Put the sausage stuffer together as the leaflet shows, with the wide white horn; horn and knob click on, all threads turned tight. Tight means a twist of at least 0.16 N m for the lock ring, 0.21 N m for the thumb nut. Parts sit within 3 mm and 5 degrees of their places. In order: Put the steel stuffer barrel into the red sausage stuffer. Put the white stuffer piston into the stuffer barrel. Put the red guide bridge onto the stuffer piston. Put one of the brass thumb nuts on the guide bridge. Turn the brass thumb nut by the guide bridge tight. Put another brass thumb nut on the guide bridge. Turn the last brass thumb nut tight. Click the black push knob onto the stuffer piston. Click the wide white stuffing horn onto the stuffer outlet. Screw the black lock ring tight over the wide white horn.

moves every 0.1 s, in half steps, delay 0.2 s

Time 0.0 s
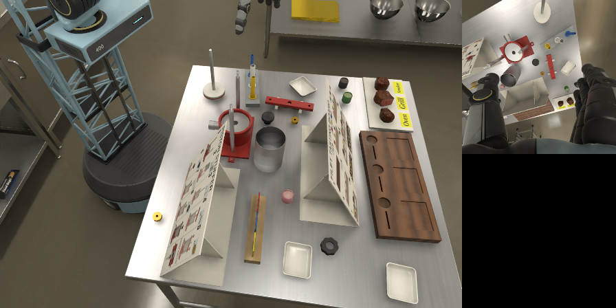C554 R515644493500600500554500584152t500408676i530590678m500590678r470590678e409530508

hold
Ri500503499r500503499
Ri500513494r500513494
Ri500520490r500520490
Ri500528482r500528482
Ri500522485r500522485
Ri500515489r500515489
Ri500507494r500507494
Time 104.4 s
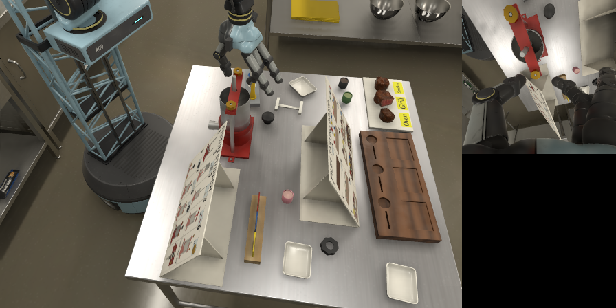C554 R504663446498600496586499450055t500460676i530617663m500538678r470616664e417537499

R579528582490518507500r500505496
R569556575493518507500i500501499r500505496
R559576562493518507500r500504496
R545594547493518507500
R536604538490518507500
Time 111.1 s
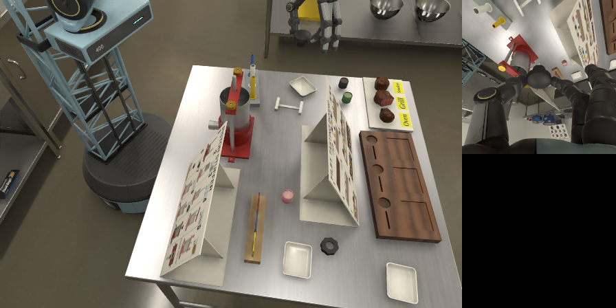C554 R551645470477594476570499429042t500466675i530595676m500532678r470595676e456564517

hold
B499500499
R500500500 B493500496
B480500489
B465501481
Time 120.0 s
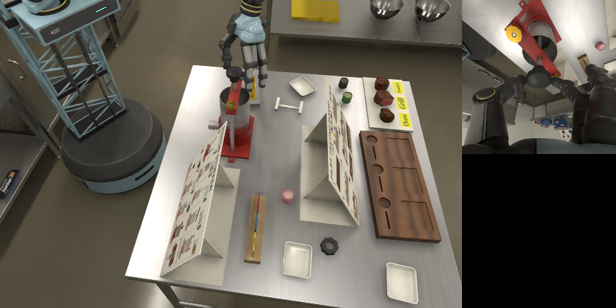C554 R498670458476594478566499425047t500463676i530595676m500534678r470594677e415575524

R504438518t500515497i500522486m500476494r500523486
R510440541500498500500t500527493i500507496m500460486r500507495
R519468573499492502500t500499501i500508494m500504501r500508493
R524498596499488502500t500494502m500515505
R527526606500488503500t500493504m500518508
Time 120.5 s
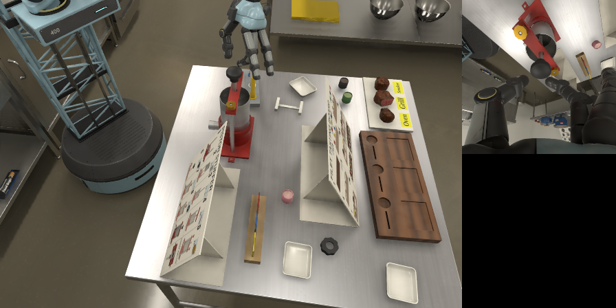C554 R500660462476595478567499426019t500473673i530617662m500515673r470617663e413571526

R527532606502488501500t500496501i500503497m500508502
R525536602500486500500
R527536603500486500500
R527540603500488500500t500499500
R525548599500488500500
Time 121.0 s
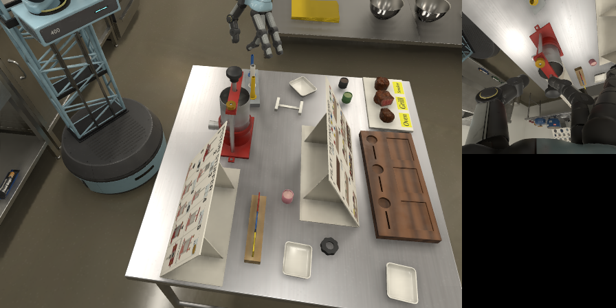C554 R506664487478594475574500433038t500468676i530624657m500529678r470625657e415569539

R522556592500486500500
R522564590500486500500
R519576580500486500500
R519584570500486500500
R515592555500488500500
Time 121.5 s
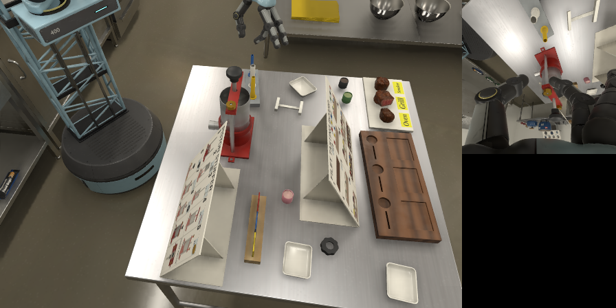C554 R512675509480594472581500442040t500467676i530624657m500530678r470625657e419572551

R511600543500488500500
R506598526501490498500
R501586516501494498500
R499564504
R500544500
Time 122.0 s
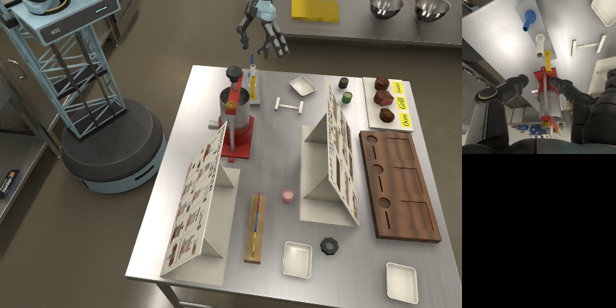C554 R516698525483594470587500451040t500467676i530624657m500530678r470625657e426583557

R500520500
hold
hold
hold
R504520495500498500500
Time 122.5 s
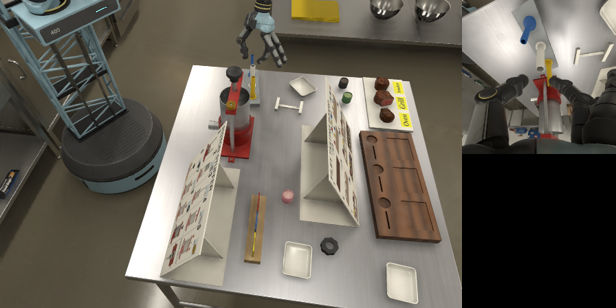C554 R516711526484594470588500452040t500467676i530624657m500530678r470625657e428587558

R506540495t500501500m500499500
R505556496t500504500m500495500
R501556498
R498550499t500504500m500495500
R500538500t500504500m500495500
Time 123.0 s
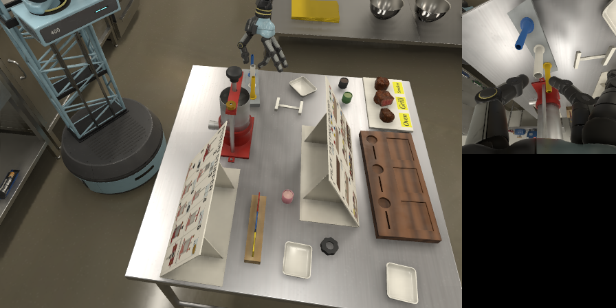C554 R517716525484594470588500453039t500468676i530624657m500530678r470625657e431592557

R500522500t500504500m500495500
Rt500504500m500495500
R498500499t500504500m500495500
R500502500t500504500m500495500
R500500500t500504500m500495500
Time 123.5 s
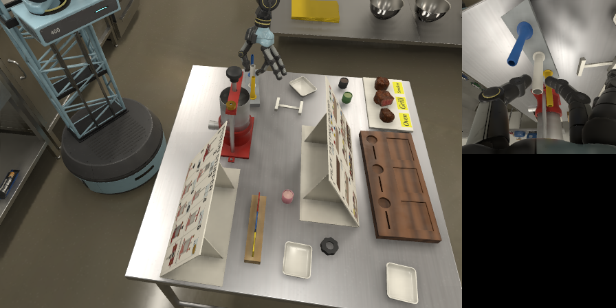C554 R517726525484594470588500453025t500474675i530624657m500522678r470625657e433597557

Rt500499500m500499500
Rt500508497i500497503m500486494r500497503
R500496500t500518492i500494505m500471485r500493506
R500492500t500526488i500493506m500462478
R500488500i500492506m500464480r500492506
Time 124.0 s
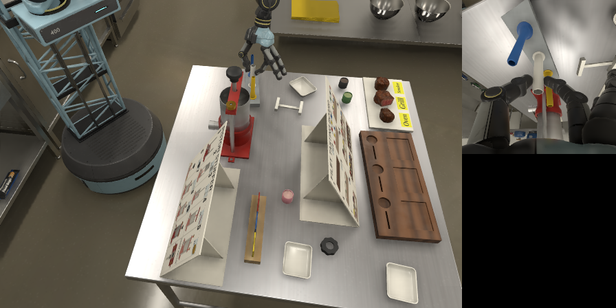C554 R517726525484594470588500453019t500476676i530624657m500518678r470625657e433597557

R498482499t500525489i500492506m500464480r500492506
R498478499i500492506r500492506
R498476499i500492505r500492505
R500478500i500492505r500492505
R500480500i500492505r500492505
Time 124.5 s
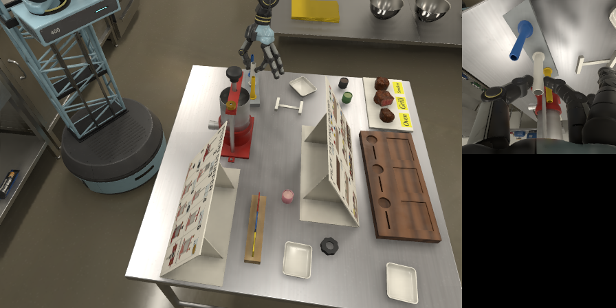C554 R518723525484594470588500453014t500479674i530614665m500516677r470614666e432595557

R500484500i500492505r500492505
R498490499i500492504r500492504
R500496500i500493503r500495502
hold
Ri500496502r500496501
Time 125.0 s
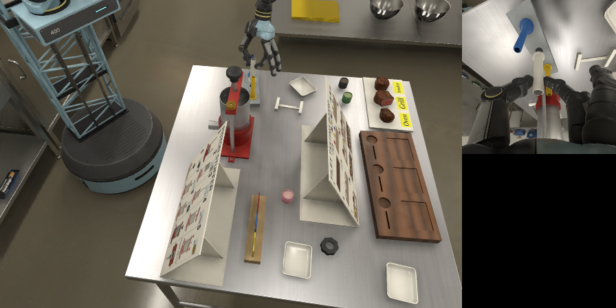C554 R517718525484594470588500453014t500479674i530601674m500516677r470601674e431592557

R498496499
R498474499
R497446498504502498500
R492414494508506496500
R485398489512512494500
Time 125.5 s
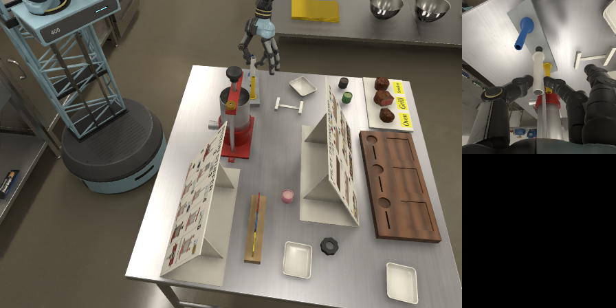C554 R517717525484594470588500453014t500479674i530595676m500516677r470594676e430591557

R479390485518518488500
R469394478522522486500
R455398467526524484500
R442408461527524483500
R429422454526524481500
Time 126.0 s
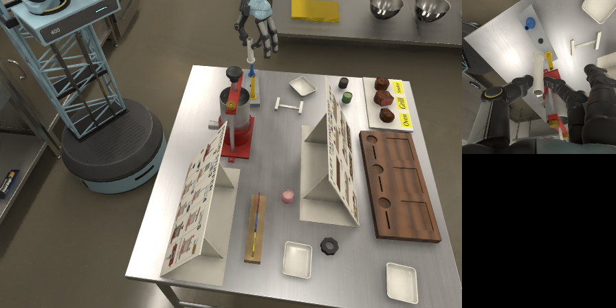C554 R512690522490598484581499442014t500479674i530594677m500516677r470594676e419572550

R420436450524524480500
R412454444524524480500
R407468441522524479500
R402482437521524478500
R401492439522524476500e403446460
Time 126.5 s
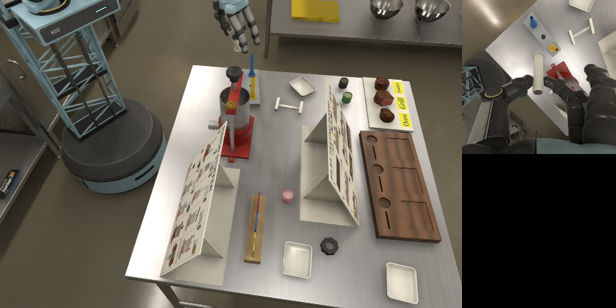C554 R496674512505600504569499428014t500479674i530594677m500516677r470594676e395549536

R400502440520524475500e416456476
R401510439518524476500e429464489
R406516442515524476500e441474492
R410518443515524476500e453480491
R414522445515522476500e462486488
